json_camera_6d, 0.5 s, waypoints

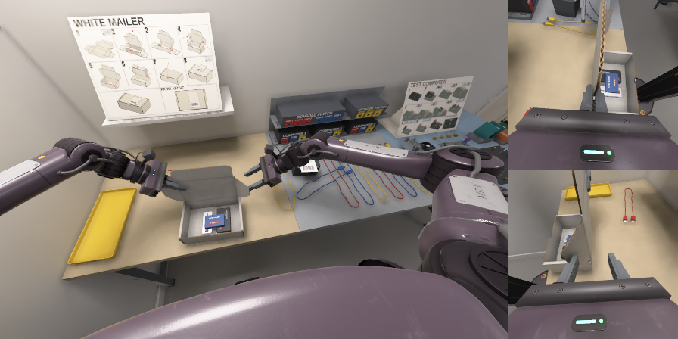R -21 44 645, -81 45 38, -14 -78 61, 55. L -253 61 602, 70 37 61, 13 78 -62, 2. Base. Camera 688, 0 -62 -79
{"right": {"position": [-0.021, 0.044, 0.645], "rotation": [-0.566, -0.443, -0.695, -0.143, -0.778, 0.612], "gripper": 0.055}, "left": {"position": [-0.253, 0.061, 0.602], "rotation": [0.698, -0.515, -0.499, 0.131, 0.775, -0.618], "gripper": 0.002}, "base": [0.000, 0.000, 0.000]}

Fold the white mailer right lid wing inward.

{"right": {"position": [-0.083, 0.057, 0.635], "rotation": [-0.564, -0.445, -0.696, -0.144, -0.777, 0.613], "gripper": 0.055}, "left": {"position": [-0.252, 0.060, 0.603], "rotation": [0.697, -0.518, -0.496, 0.141, 0.777, -0.614], "gripper": 0.000}, "base": [0.000, 0.000, 0.000]}
